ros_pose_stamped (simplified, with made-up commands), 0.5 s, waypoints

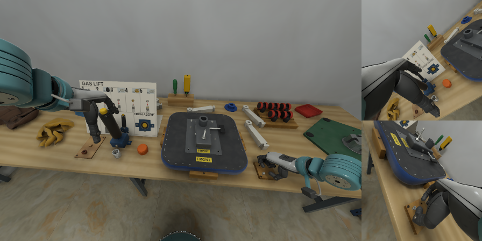R 390 -363 824, 0 0 -100, 90 43 0, 10, tips 17 29 107, 18 65 108, 7 43 74. L 416 225 1081, 0 0 -100, -100 0 0, 96, tips 15 12 123, 21 -106 124, 4 -106 125. Base. Camera 162 1 1337, 72 1 -69, 1 -100 0
right_pose: {position: {x: 0.3900, y: -0.3630, z: 0.8243}, orientation: {x: -0.533, y: -0.846, z: -0.001, w: 0.002}}
right_gripper: {position: 0.0098}
right_thumb: {thumb_x: 0.0174, thumb_y: 0.0293, thumb_z: 0.1067}
right_index: {index_x: 0.0177, index_y: 0.0647, index_z: 0.1082}
right_middle: {middle_x: 0.0066, middle_y: 0.0435, middle_z: 0.0741}
left_pose: {position: {x: 0.4156, y: 0.2252, z: 1.0807}, orientation: {x: 0.708, y: -0.707, z: 0.000, w: 0.000}}
left_gripper: {position: 0.0960}
left_thumb: {thumb_x: 0.0152, thumb_y: 0.0120, thumb_z: 0.1231}
left_index: {index_x: 0.0212, index_y: -0.1057, index_z: 0.1242}
left_middle: {middle_x: 0.0041, middle_y: -0.1062, middle_z: 0.1253}
base: {forward: 0.0000, left: 0.0000, turn_left: 0.000}

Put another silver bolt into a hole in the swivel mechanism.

right_pose: {position: {x: 0.3904, y: -0.3638, z: 0.8009}, orientation: {x: -0.533, y: -0.846, z: -0.001, w: 0.002}}
right_gripper: {position: 0.0052}
right_thumb: {thumb_x: 0.0174, thumb_y: 0.0333, thumb_z: 0.1067}
right_index: {index_x: 0.0177, index_y: 0.0607, index_z: 0.1082}
right_middle: {middle_x: 0.0066, middle_y: 0.0435, middle_z: 0.0737}
left_pose: {position: {x: 0.4156, y: 0.2252, z: 1.0806}, orientation: {x: 0.708, y: -0.707, z: 0.000, w: 0.000}}
base: {forward: -0.0001, left: -0.0002, turn_left: 0.000}
